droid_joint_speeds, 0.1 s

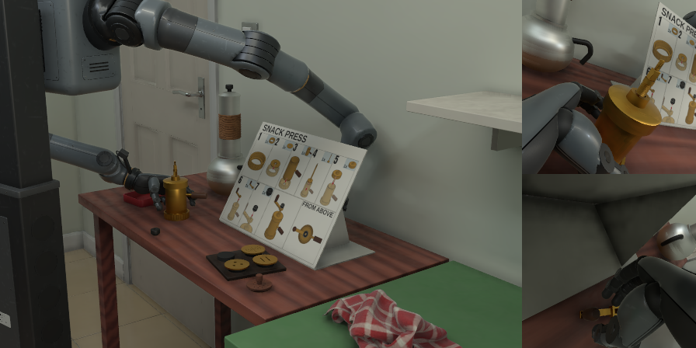R joints 38 70 -66 57 128 -63 -128, 481 -524 59, 21 -14 -97, -14 98 -17, 37, tips 17 20 124, 26 74 125, 6 73 125, -13 40 66. L joints -7 24 -61 99 37 -9 38, 298 -131 41, -24 -85 -47, -96 27 0, 90, tips 17 7 123, 28 -100 125, 6 -100 125, -13 -40 67. Torso joints 779. Base. Camera -1014 -1379 616, 78 57 -27, 59 -81 0

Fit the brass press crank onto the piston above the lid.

[0.16, -0.16, -0.36, -0.14, -0.09, 0.20, 0.56, 0.61, 0.000, 0.000, 0.000, 0.000, 0.000, 0.000, 0.000, 0.000, 0.000, 0.000, 0.000, 0.000, -0.03, 0.00, 0.02, 0.04, -0.03, -0.03, 0.00, 0.06, 0.000, 0.000, 0.000, 0.000, 0.000, 0.000, 0.000, 0.000, 0.000, 0.000, 0.000, 0.000, -0.009, 0.000, 0.000, 0.00]
